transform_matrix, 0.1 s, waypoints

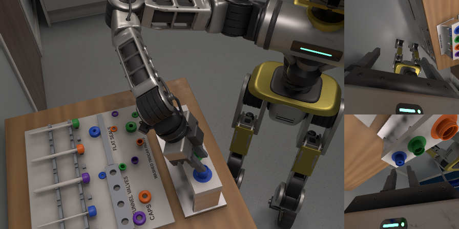R 424 -179 185, -10 49 -87, -98 -21 0, 28. L 307 150 382, 0 0 -100, 0 -100 0, 110. Base. Camera 848 -81 910, -57 -23 -79, -37 93 0
right matrix: 0.179 -0.979 -0.102 0.424 -0.848 -0.206 0.488 -0.179 -0.499 0.000 -0.867 0.185; gripper: 0.028
left matrix: 1.000 0.000 0.000 0.307 0.000 -1.000 -0.001 0.150 0.000 0.001 -1.000 0.382; gripper: 0.110
base: 0.000 0.000 0.000

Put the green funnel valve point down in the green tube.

right matrix: 0.337 -0.922 -0.192 0.426 -0.798 -0.388 0.461 -0.275 -0.499 -0.002 -0.866 0.161
